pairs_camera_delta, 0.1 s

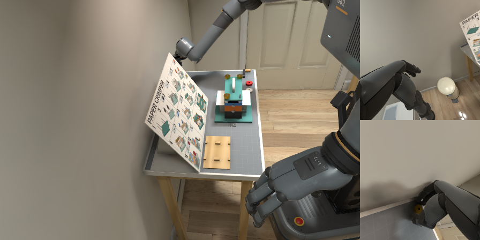R -19 -263 1416, 13 71 70, -50 -56 66, 34, tips 17 21 123, 26 72 125, 6 72 124, -13 40 66. L 190 142 469, 14 71 69, 98 -18 -1, 96, tips 17 13 122, 29 -106 123, 6 -107 125, -18 -107 121. Base. Camera 1609, -14 -71 -69

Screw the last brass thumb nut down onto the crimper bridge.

R: position x=+1 y=+1 z=+1 rotation rx=+0.6 ry=-0.4 rz=+0.3 grip=+1 thumb thumb_x=+0 thumb_y=+0 thumb_z=+0 index index_x=+0 index_y=+0 index_z=+0 middle middle_x=+0 middle_y=+0 middle_z=+0 ring ring_x=+0 ring_y=+0 ring_z=+0 | L: position x=+0 y=+0 z=+0 rotation rx=+0.0 ry=-0.1 rz=+0.1 | base forward=+0 left=+0 turn_left=+0.0
